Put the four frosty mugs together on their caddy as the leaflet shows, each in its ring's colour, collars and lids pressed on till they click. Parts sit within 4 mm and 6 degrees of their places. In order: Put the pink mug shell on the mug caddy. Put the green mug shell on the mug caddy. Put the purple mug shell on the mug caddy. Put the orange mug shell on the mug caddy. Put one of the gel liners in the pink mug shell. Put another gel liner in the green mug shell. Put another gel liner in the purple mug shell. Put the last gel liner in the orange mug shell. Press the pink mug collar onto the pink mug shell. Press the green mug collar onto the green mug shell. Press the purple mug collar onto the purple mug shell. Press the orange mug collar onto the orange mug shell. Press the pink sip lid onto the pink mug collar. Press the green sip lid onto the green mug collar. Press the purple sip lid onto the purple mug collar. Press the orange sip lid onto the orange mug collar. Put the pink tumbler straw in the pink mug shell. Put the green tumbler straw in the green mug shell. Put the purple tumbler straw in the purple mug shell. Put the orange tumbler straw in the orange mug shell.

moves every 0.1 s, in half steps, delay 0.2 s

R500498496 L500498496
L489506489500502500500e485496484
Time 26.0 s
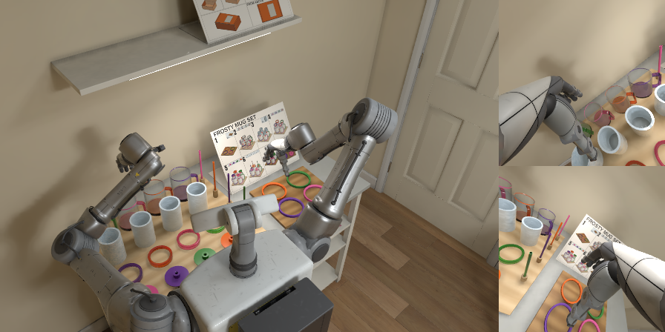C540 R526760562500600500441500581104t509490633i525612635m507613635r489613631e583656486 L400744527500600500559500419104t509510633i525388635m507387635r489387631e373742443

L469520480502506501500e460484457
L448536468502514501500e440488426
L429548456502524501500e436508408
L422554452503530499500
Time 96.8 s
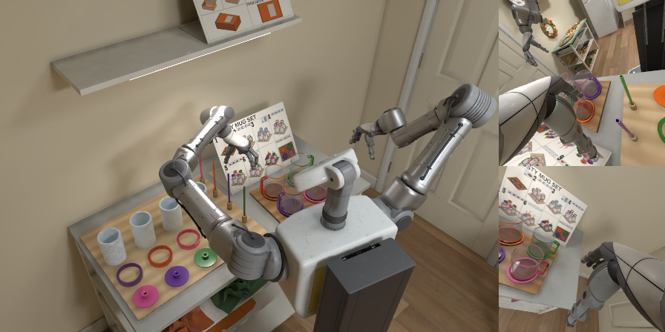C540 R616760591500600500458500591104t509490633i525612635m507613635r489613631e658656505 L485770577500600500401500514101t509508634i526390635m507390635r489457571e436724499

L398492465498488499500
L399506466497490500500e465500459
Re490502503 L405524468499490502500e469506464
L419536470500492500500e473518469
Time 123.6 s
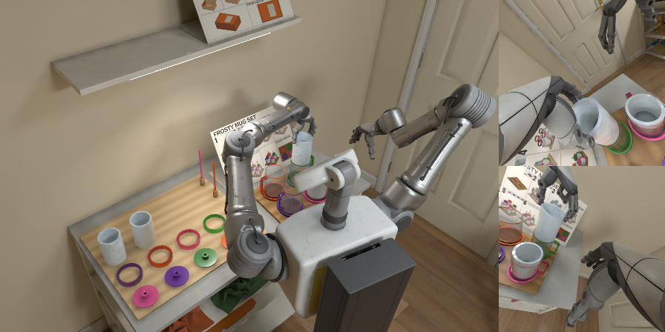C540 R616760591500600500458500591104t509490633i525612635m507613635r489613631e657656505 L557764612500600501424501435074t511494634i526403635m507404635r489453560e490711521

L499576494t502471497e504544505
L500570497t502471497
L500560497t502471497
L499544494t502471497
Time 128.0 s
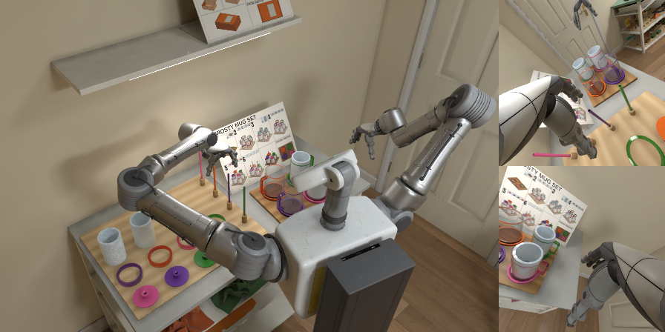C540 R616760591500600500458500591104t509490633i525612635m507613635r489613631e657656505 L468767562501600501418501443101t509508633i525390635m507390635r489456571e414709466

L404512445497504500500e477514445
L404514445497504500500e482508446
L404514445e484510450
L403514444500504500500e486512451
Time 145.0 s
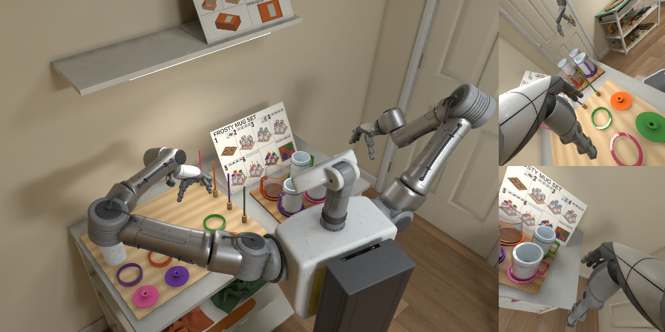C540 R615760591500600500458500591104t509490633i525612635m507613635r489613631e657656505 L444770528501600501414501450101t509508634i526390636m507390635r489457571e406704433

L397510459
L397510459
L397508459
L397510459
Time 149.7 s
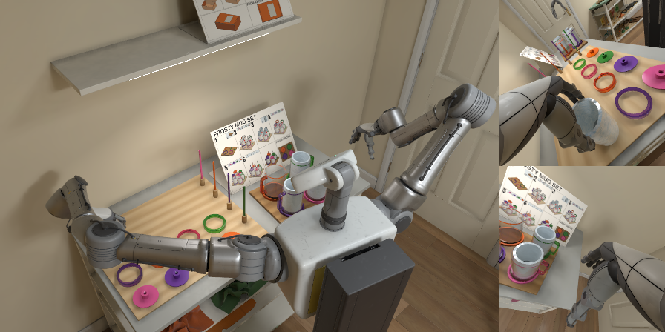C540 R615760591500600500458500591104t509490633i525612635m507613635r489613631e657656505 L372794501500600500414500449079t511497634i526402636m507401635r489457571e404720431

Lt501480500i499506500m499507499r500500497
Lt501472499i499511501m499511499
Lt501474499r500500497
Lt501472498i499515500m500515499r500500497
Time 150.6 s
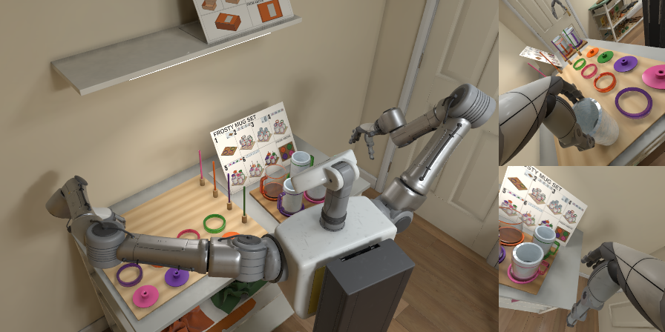C540 R615760591500600500458500591104t509490633i525612635m507613635r489613631e657656505 L372794501500600500414500449075t511495634i526403636m507403635r489457565e404720431

L509462501t501472498r500499498
L524442512t501472498r500499498
L546434525t501472498r500499499
L566438534t501472498r499498499e506462492
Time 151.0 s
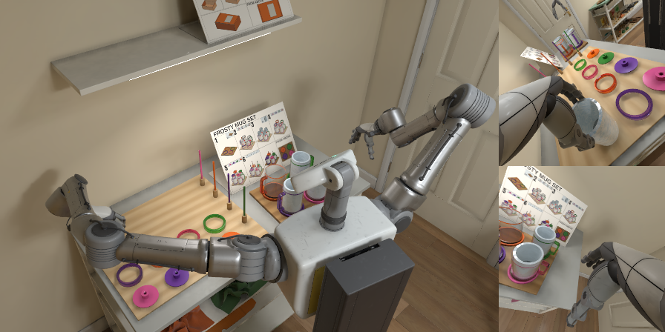C540 R615760591500600500458500591104t509490633i525612635m507613635r489613631e657656505 L372791502500600500414500449075t511495634i526403636m507404635r489455562e404719430

L582446543t501471498i498513500
L590452549t501471498
L592454550t501471498
L590456549t501472498
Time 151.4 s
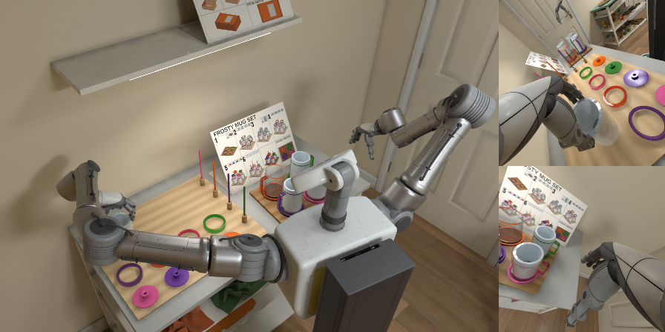C540 R615760591500600500458500591104t509490633i525612635m507613635r489613631e657656505 L384779509500600500414500449075t511495634i526403636m507404635r489453560e405711427

L590456549t500472498
L592454550t500472498e504482525
L592454550t500472498e505480535
L592456550t500472498i499513500e506482536
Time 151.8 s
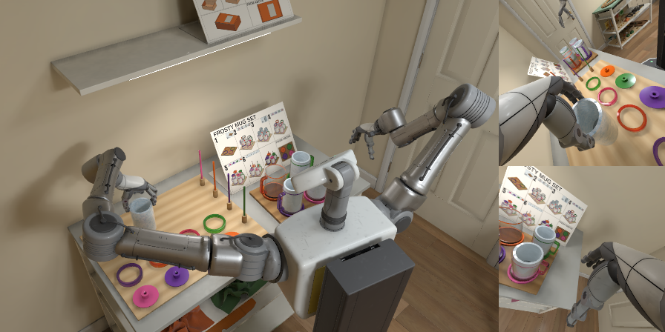C540 R615760591500600500458500591104t509490633i525612635m507613635r489613631e657656505 L406769521500600500414499449075t511495634i526403636m507404635r488453560e406707429

L592456550t500472498e507484539
L590456549t500472498e508484545
L590456549t500472498e509486550
L590456549t500472498e512484552
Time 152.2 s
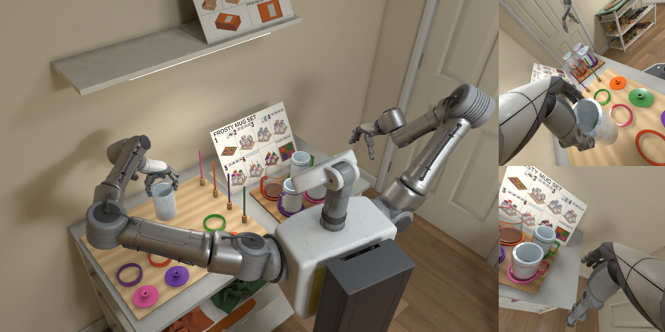C540 R615760591500600500458500591104t509490633i525612635m507613635r489613631e657656505 L425760532500600500414499449075t511495634i526403636m507404635r488453560e407702437

L590456549t500472498e516480558
L590456549t500472498
L590456549t500472498
L592456547t499472498
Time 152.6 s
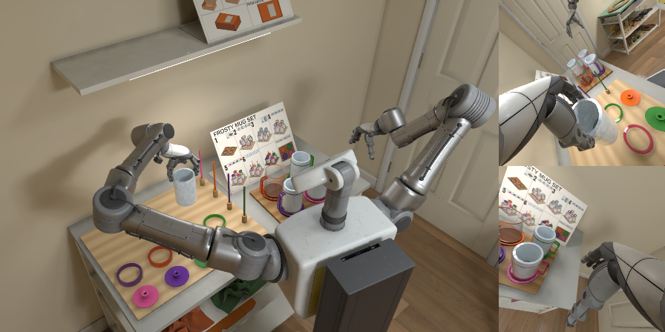C540 R615760591500600500458500591104t509490633i525612635m507613635r489613631e657656505 L444751543500600499414499449075t511495634i526403636m507404635r488453560e410698448

L592456547t499472498m501513499e531476568
L592460550t499472498e535474568
L592466550t499472498e538478571
L594478551t499472497e542486573
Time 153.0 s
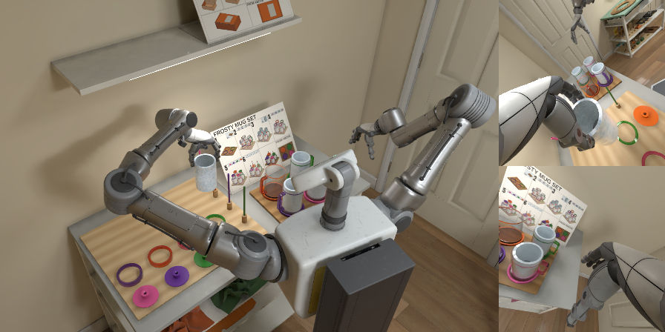C540 R615760591500600500458500591104t509490633i525612635m507613635r489613631e657656505 L463742554500600499414499450075t511495634i526403636m507404635r488453560e417693462

L595490552t499472497e546490574
L595498552t499472497e549494573
L595506549t499472497e553496574
L595514549t499472497e556500573
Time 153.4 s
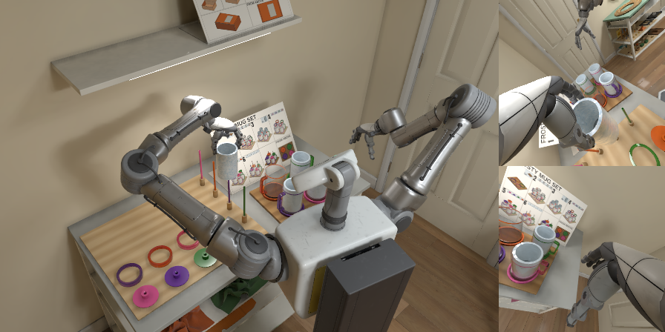C540 R616760591500600500458500591104t509490633i525612635m507613635r489613631e657656505 L481739564500600499414499450075t511495634i526403636m508403635r488453560e424691474

L594520551t499472497e560506571
L592524550t499472498e563512571
L590528549t499472498e565514568
L589526548t499472498e569516565
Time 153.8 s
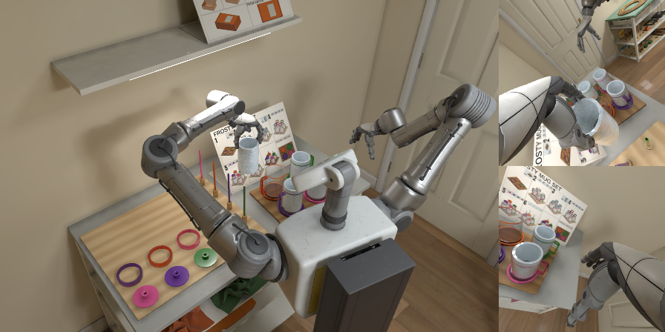C540 R616761591500600500458500591104t509490633i525612635m507613635r489613631e657656505 L504743577500600499414499450075t511495634i526403636m508403636r488453560e439691492

L584526547t499472497e572518560
L571522538t499472497e563518549
L549516527t499472497e546516535
L527508514t499472497e528512522
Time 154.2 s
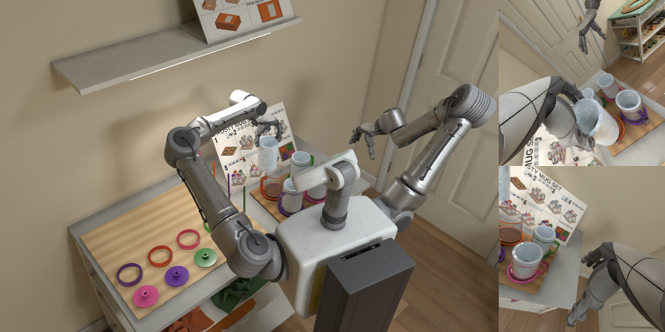C540 R616761591500600500458500591104t509490633i525612635m507613635r489613631e657656505 L523749587500600499414499450075t511495634i526403636m508403636r488453560e454693505

L513504506t499472498e515512513
Lt499472498e510504507
L501498498t499472498
Lt499472497
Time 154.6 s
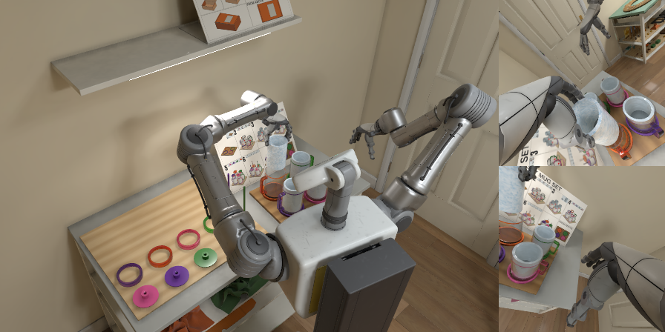C540 R616760591500600500458500591104t509490633i525612635m507613635r489613631e657656505 L529751591500600499414500450075t511495634i526403636m508403636r488453560e457694507

Lt499472497
Lt499472497
Lt499472498m500514498
Lt499472498
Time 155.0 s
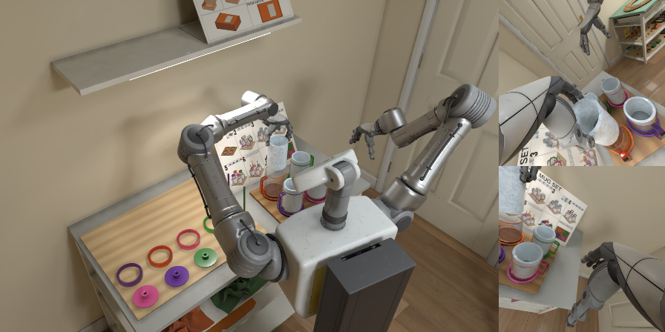C540 R616760591500600500458500591104t509490633i525612635m507613635r489613631e657656505 L529751591500600500414500449075t511495634i526403636m508403635r488453560e458694507

L496498495t499472497
L495498494t499472497
Lt499472497
Lt499472498
Lt499472498
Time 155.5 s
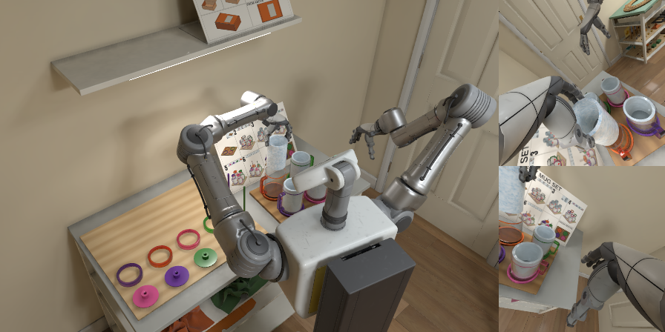C540 R616760591500600500458500591104t509490633i525612635m507613635r489613631e657656505 L528751591500600500414500449075t511495634i526403636m508403635r488453560e457694507

Lt499472498
Lt499472497
Lt499472497
Lt499472497
Lt499472498
Lt499472498
Lt499472498
Lt499472497
L498510496t499472497
L497530498501500498500t499472497
L498542499t499472498
L498538499t499472498
